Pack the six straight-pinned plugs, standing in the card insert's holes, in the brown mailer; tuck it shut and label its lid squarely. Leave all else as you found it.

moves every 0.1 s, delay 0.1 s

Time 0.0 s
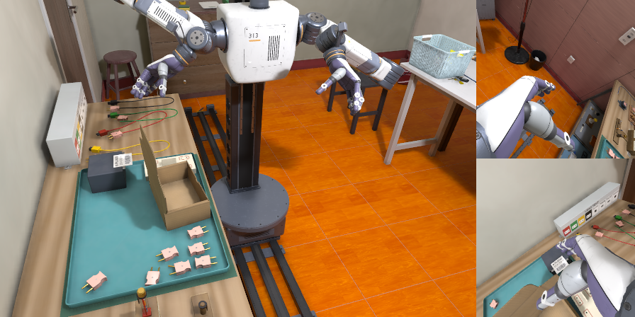C536 R428615500470561426416520551096t515488623i521606624m504606625r487607622l472604602e401549557 L569614490452550428412470538096t515512623i521394624m504394625r487393622l472396602e634625564

hold
R500498500 L500498500
R500494500e500494500 L500494500e500494500
R500487500e500487499 L500487500e500487500
R500481500e500480499 L500481500e500480501
R500476500e500477501 L500476500e500477499
R500472500e500476503 L500472500e499475498
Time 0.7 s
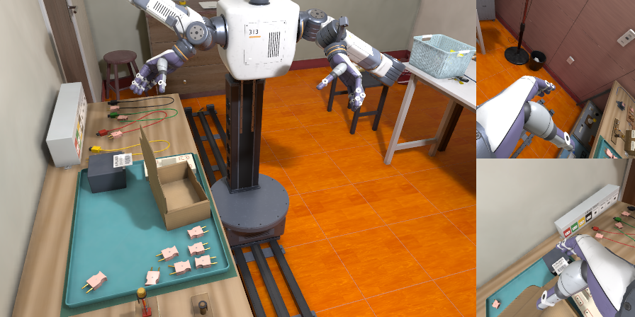C536 R428610500470561426416520551096t515488623i521606624m504606625r487607622l472604602e401545557 L569610489452550428412470538096t515512623i521394624m504394625r487393622l472396602e634620564

R500473500e500476503 L500473500e499476498
R500476500e500477501 L500476500e500477499
R500477500e500478500 L500478500e500477500
R500479500e500478499 L500480500e500478501
R500478500e500477500 L500477500e500477500
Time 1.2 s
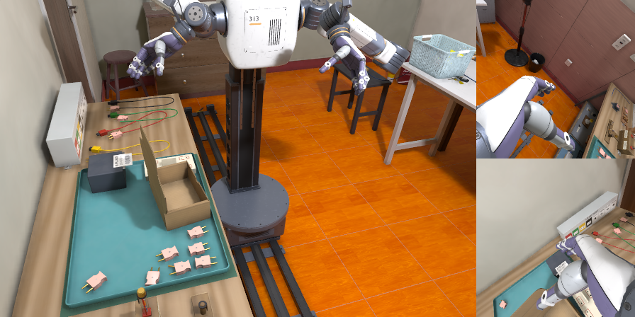C536 R428595500470561426416520551096t515488623i521606624m504606625r487607622l472604602e401530558 L569596489452551428412470538096t515512623i521394624m504394625r487393622l472396602e634606563

R500478500e500477500 L500477500e500477500
R500477500e500478500 L500477500e500478500
R500478500e500478499 L500479500e500478500
R500478500e500478500 L500478500e500478500
R500479500e500478500 L500479500e500478500
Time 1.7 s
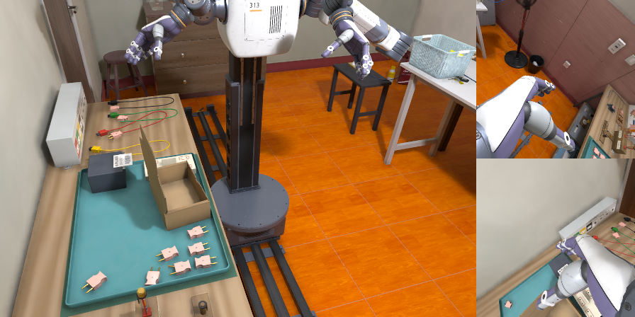C536 R428585500470561426416520551096t515488623i521606624m504606625r487607622l472604602e401521558 L569585489452550428412470538096t515512623i521394624m504394625r487393622l472396602e633597563

R500479500e500478500 L500479500e500479500
R500479500e500478499 L500479500e500479500
R500481500e500478497 L500481500e501479502
R500487500e501482496 L500486500e501483503
R500494500e501490497
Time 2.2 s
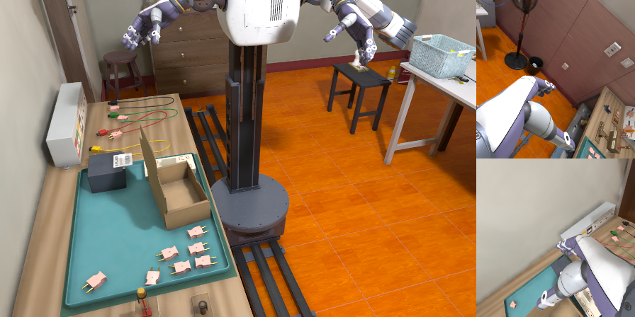C536 R428575500470561426416520551096t515488623i521606624m504606625r487607622l472604602e401510557 L569575489452550428412470538096t515512623i521394624m504394625r487393622l472396602e634586563

L500499500
hold
hold
hold
hold
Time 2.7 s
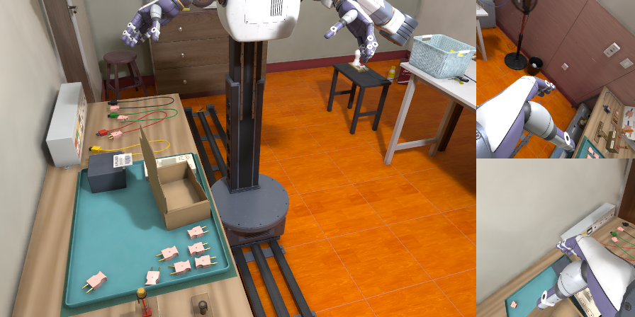C536 R428573500470561426416520551096t515488623i521606624m504606625r487607622l472604602e401508557 L569573489452550428412470538096t515512623i521394624m504394625r487393622l472396602e634583564

B501500497
B504500492
B507500485
B511500477
B514500470
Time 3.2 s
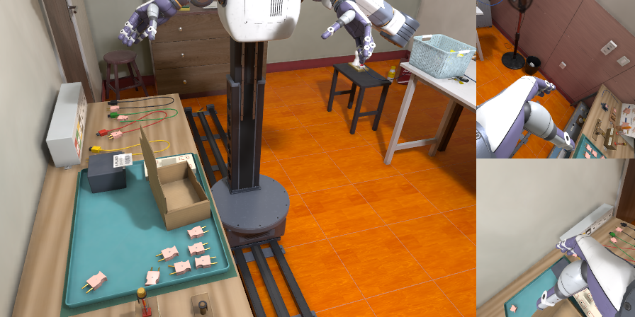C536 R424573501467560428418520554096t515488623i521606624m504606625r487607622l472604602e399508559 L564573485449550430414470541096t515512623i521394624m504394625r487393622l472396602e632583556

B517501464
B521502458
B525502452
B528503446
B531506440
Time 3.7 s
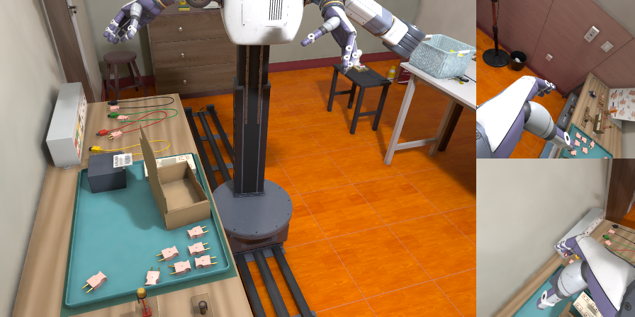C536 R411573506456560433427520566096t515488623i521606624m504606625r487607622l472604602e396508565 L547573468439550439421470554096t515512623i521394624m504394625r487393622l472396602e626583532

B533508436
B536509432
B539512428
B541516425
B542520423
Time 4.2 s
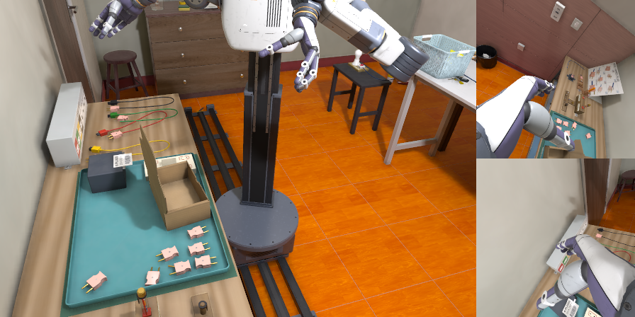C536 R394573516441560447447520582096t515488623i521606624m504606625r487607622l472604602e394508578 L516573445425550456438470572096t515512623i521394624m504394625r487393622l472396602e609583488

B543523420
B543525419
B541528418
B540532417
B538534417
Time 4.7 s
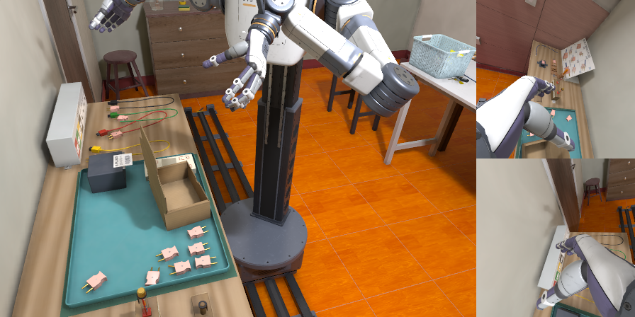C536 R386573533427561468474520595096t515488623i521606624m504606625r487607622l472604602e405508591 L481573427416551482463470588096t515512623i521394624m504394625r487393622l472396602e582583440

B534535419
B531537420
B528537422
B525536425
B521536428
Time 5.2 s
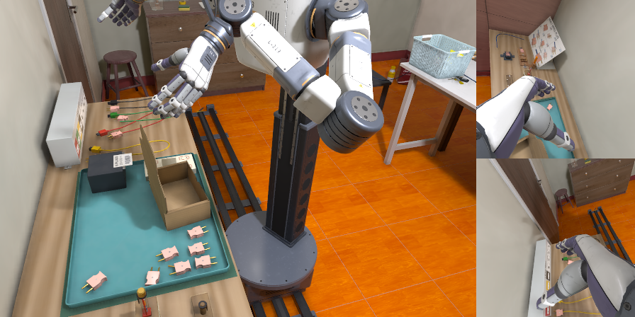C536 R394573553421560493507520598096t515488623i521606624m504606625r487607622l472604602e432508603 L448573422414550511494470595096t515512623i521394624m504394625r487393622l472396602e543583398

B516534433
B514532437
B511529441
B509527445
B507523453
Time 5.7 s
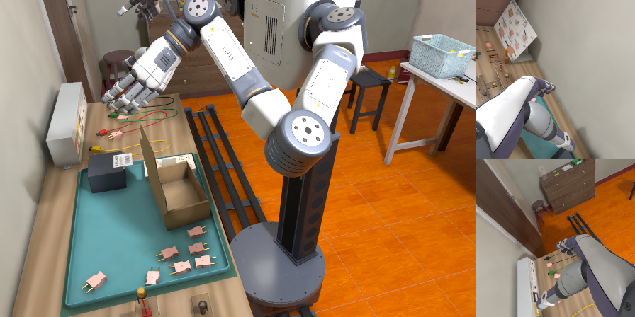C536 R407573567421560511528520594096t515488623i521606624m504606625r487607622l472604602e453508607 L431573428419550529515470594096t515512623i521394624m504394625r487393622l472396602e521583385

B504521458
B503517464
B503513471
B501510478
B500507484
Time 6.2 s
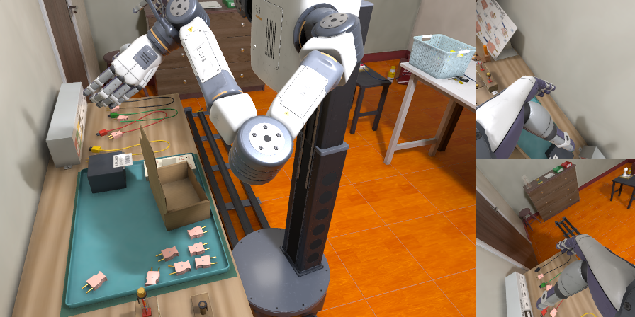C536 R418573576423560522541520589096t515488623i521606624m504606625r487607622l472604602e471508609 L423573435424550540528470591096t515512623i521394624m504394625r487393622l472396602e504583379

B501504491
hold
hold
hold
hold
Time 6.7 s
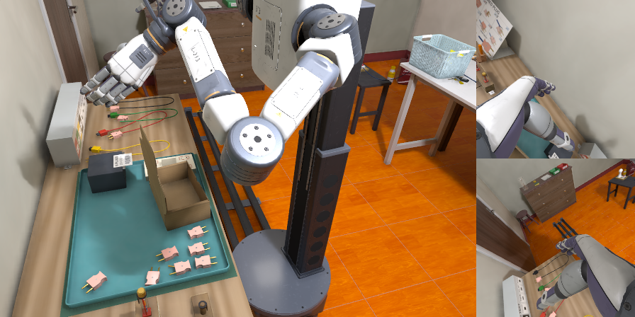C536 R420573578424561524543520588096t515488623i521606624m504606625r487607622l472604602e474508609 L421573436424550542530470591096t515512623i521394624m504394625r487393622l472396602e501583378

hold
Li499500500m500505500r500501500
Li497500500m500529496r500518501l500505503
Li495500500m501554477r501547490l503533506
Li495500500m502553460r502563461l507560489
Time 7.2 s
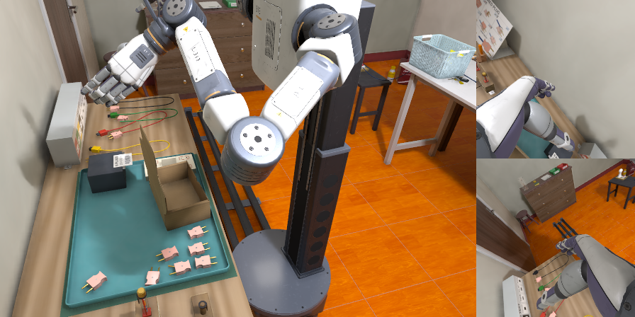C536 R420573578424561524543520588096t515488623i521606624m504606625r487607622l472604602e474508609 L421573436424550542530470591094t515512623i519394624m504412624r487404623l472399604e501583378

Lm502532455r502546449l507558460
Lm501511470r501519456l502531454
Lr501503479l501507471
Lr501500494l500499489
Lr501500498l501500496
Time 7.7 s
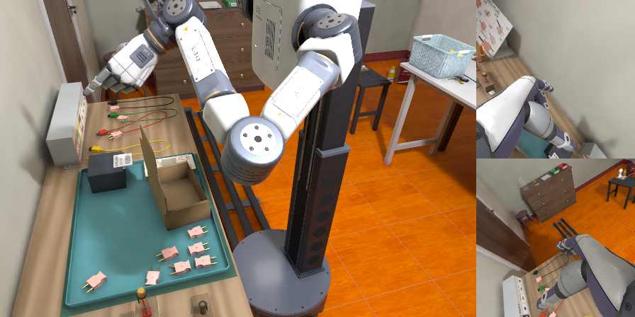C536 R420573578424561524543520588096t515488623i521606624m504606625r487607622l472604602e474508609 L421573436424550542530470591072t515512623i515395624m506456575r490460568l478461564e501583378

Ll500499497
Lr500500499l501500498
Ri499500500m500493500r500499500
Ri497500500m500467494r500480501l501492504
Ri495500500m501444473r501448487l503463506
Ri495500500m502448456r502437457l507439486
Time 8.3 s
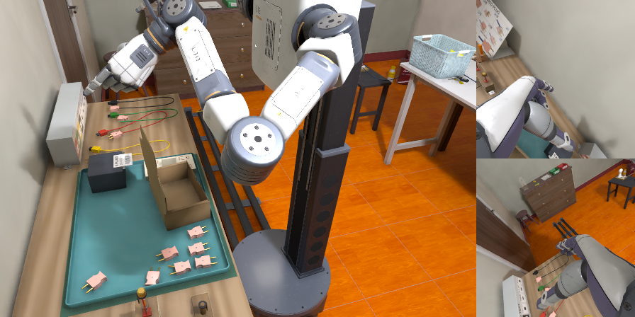C536 R420573578424561524543520588092t515488623i519606624m504585623r487595623l472600605e474508609 L421573436424550542530470591072t515512623i515395624m506456575r490460566l479461560e501583378

Rm501471460r502457447l506445457
Rm501491478r502485460l505472453
Rm501498493r501498486l501496471
Rm501499494r500500498l500501491
Rm500500495r500500498l500501497
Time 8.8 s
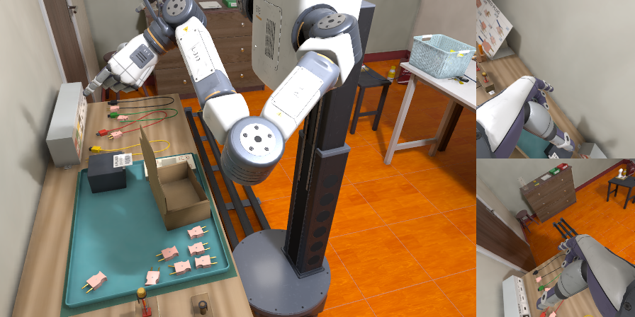C536 R420573578424561524543520588072t515488623i515605624m506543579r490540569l479538563e474508609 L421573436424550542530470591072t515512623i515395624m506456575r490460566l479461560e501583378

Rr500500498l500500498
R501501499499501500500t500505502i500490502r500500497 Lt500495502i500510502
R504508491496504498500t500512502i500483502r500500498e495488486 L500503498t500488502i500517502
R508516482492507495500t500511501i500484501e488484477 L500507497499501499500t500489501i500516501
R512520471489507491500t500512500i500489500 L499511494498502498500t500488500i500511500
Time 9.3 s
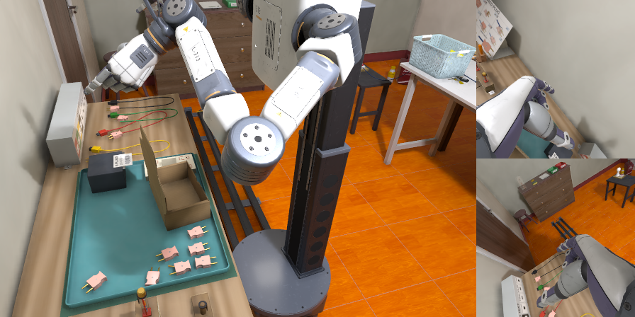C536 R421574577425562524546522586062t515493624i515596626m506544574r490540567l479539560e474506607 L421573436424550542530470591062t515507624i515404626m506456575r490460566l479461560e501584378

R516522465487506487500t500509500i500489500 L499513493498502498500t500491500i500511500
R517522465485505486500t500511500i500488500 L499514493497502498500t500489500i500510500
R518521466484504486500t500512500i500489500 L499515494497502498500t500488500i500504500
R517519467484503486500t500510500i500488500 L499515493497502497500t500490500i500503500
R516517468484502486500t500510500i500489500 L500516492497502497500t500492499i501512498m500500499r500500499l500499499
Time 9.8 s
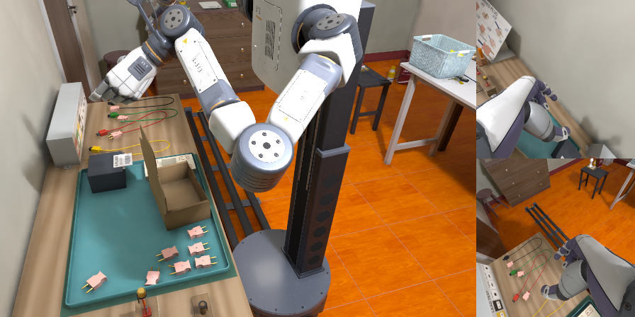C536 R430587558443581514560530574033t515512625i515576626m506543574r490540566l479539559e463505598 L421581433428555542533473591035t515488625i515421626m506456575r490460566l479461560e506586376

R514516468483501487500t500509500i500494500 L500517491497502497500t500499500i500502500r499500500l500499500
R513516469482502488500t500510500i500496500 L499518491497502497500t500493499i500508499r500500499
R512515470481502488500t500502499i500495499 L499517492497502497500t500501500i499495501m500500501r500500501l500500501
R511514472481503489500t501514496i502482495m500500498r500500498l500500498 L499517493497503497500e510500495
R509513474481503490500t500504499i500496499m500501500r500500499l501500500 L499517493497503498500
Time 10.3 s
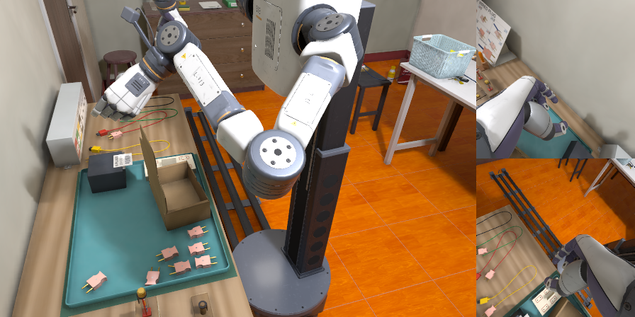C536 R437594543460591492569536563016t515523625i515566626m506543574r490540566l479539559e459509599 L421589429432561542534476591024t515481624i515428625m506456574r490460566l479460560e510588374

R507512475481503491500t501514497i502490497m500500498r500500498l500500499 L499517492496502498500t500501500
R505511476481504492500t499497502i498510503m500500501r500500501l500500501 L499517491497502497500
R503510478481504493500 L499517492497502497500r500500499
R501509480481505494500t499494502i498510502 L499517492497502497500
R500508481480506494500m500500501 L500517492496502497500
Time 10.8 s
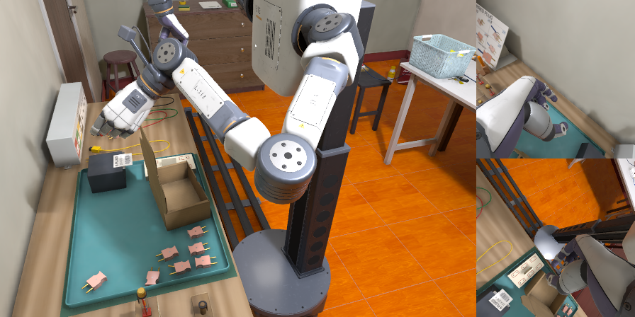C536 R440600529472589464578543545008t515530624i515562625m506544574r490540566l479539559e457519605 L420598425437566541537479591029t515484624i515423626m506456575r490460567l479461560e515589372

R499507483480507495500 L499517492497503497500
R497506485481508496500e506532521 L499518492497503497500
R495505487481508497500 L499517492497502498500
R493505488481509497500 L500517492497502498500e506498497
R491504490482510498500 L500517492497502497500e505499498
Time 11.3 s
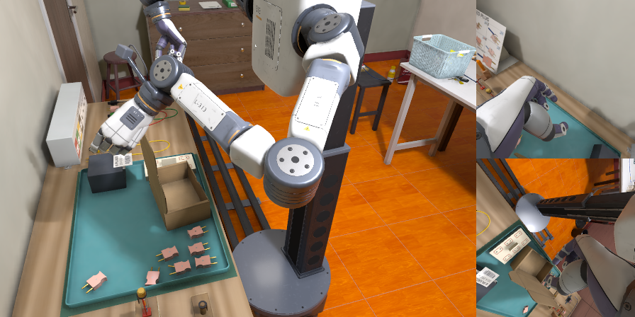C536 R439603520472575439586548519012t515527624i515566625m506544575r490540566l478539559e459533614 L420607421442571539540483590029t515484624i515423626m506456575r490460566l479461560e518590371

R489503492483511499500 L499517492497502497500e505500498
R488502494483512499500 L499517492497502497500
R487502495483513499500 L499517492496503497500
R485501497484513499500 L499517492496503498500
R484501498484514500500 L499517492497502498500
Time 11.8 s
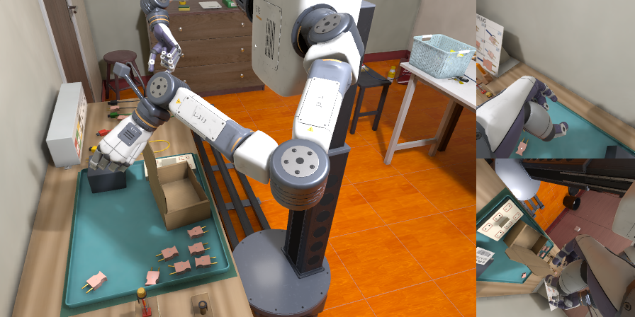C536 R433604515460554426588547487012t515527624i515566625m506544575r490540566l478539559e466547623 L420615417447576538543486589029t515484624i515423626m506456575r490460566l479461560e521590370

R483500499485514500500 L499517492497502497500
R482499500486515500500 L499517492497502497500
R480499502486516499500 L499518492497502497500
R480499503487516499500 L500517492497502497500
R479499505488516499500 L499517492497503497500
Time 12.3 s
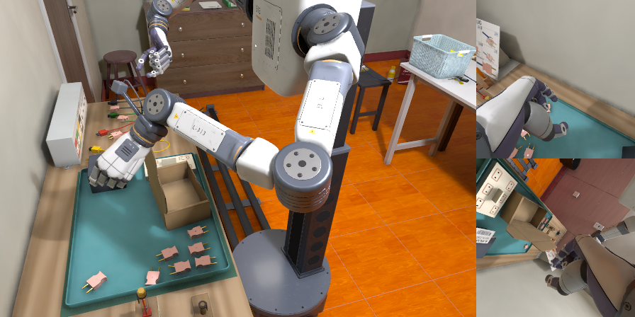C536 R423603515441535427580538454012t515527624i515566625m506544575r490540566l478539559e474558627 L419625412452580535546489588029t515484624i515423626m506456575r490460566l479461560e522591370

R479499506488517499500 L499517492497502498500
R478500506488517498500 L499517492497502498500
R477500507489518498500 L499517493496502497500
R477500507490518498500 L499518492496502497500e499499500
R477501508491518497500 L499518493497503497500
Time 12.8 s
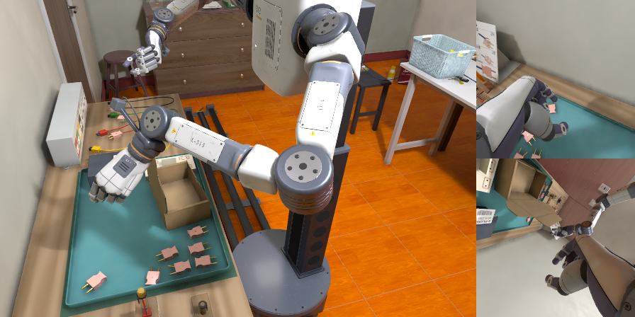C536 R411602519422523442563524426012t515527624i515566625m506544575r490540566l478539559e478563629 L419633408457585532549492587029t515484624i515423626m506456575r490460566l479461560e523593371

R478503509492518495500 L499517492497502498500
R479504509492518494500 L499517492497502497500
R481506509493518493500 L499517492497502497500
R482509509494518492500 L499517492497503497500
R486514508496517489500 L499517493497503498500
